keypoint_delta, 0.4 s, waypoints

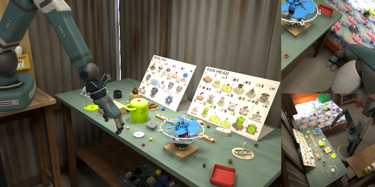R -114 464 926, -5 93 36, 70 29 -65, 64, tips 15 7 124, 21 86 125, 4 86 125. Base. Camera 615, 0 33 94, 100 0 0

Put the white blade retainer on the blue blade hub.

R556524625467527419520499486t500500500i500500500m500500500 B500500500
